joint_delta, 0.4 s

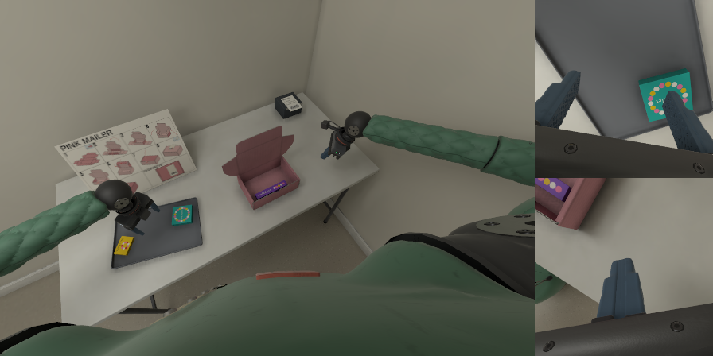R joints 28 68 -54 114 69 -57 -22, 616 -376 160, 17 30 -94, 88 -48 0, 0. L joints 24 65 -59 123 52 -77 111, 507 342 121, 1 0 -100, 83 -56 1, 84. Torso joints 915. Base. Camera 127 -16 880, 51 -12 -85, -23 -97 0

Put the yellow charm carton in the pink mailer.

R500499500499500499500500 L440590524471531603532500 B500500500
